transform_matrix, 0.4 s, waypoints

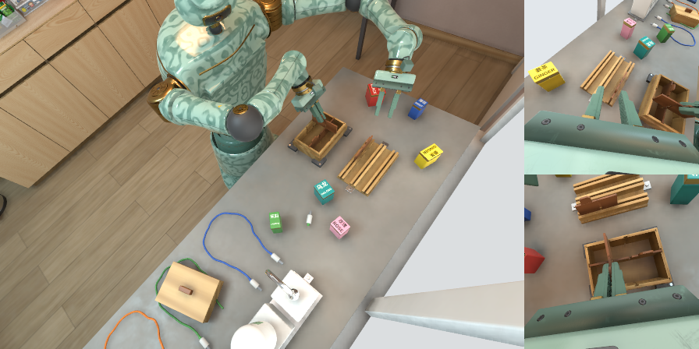R 459 85 88, 54 0 -84, -1 -100 -1, 3. L 631 176 138, 27 -72 -64, -94 -35 -1, 28. Base. Camera 792 -409 870, -40 23 -89, 74 65 -17
right matrix: 0.842 -0.005 0.540 0.459 -0.007 -1.000 0.002 0.085 0.540 -0.006 -0.842 0.088; gripper: 0.003
left matrix: 0.220 -0.937 0.273 0.631 -0.601 -0.350 -0.719 0.176 0.769 -0.006 -0.640 0.138; gripper: 0.028
base: 0.000 0.000 0.000

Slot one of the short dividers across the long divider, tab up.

right matrix: 0.842 -0.003 0.539 0.460 -0.006 -1.000 0.004 0.085 0.539 -0.006 -0.842 0.083; gripper: 0.000
left matrix: 0.220 -0.936 0.275 0.631 -0.601 -0.352 -0.718 0.177 0.769 -0.007 -0.640 0.138
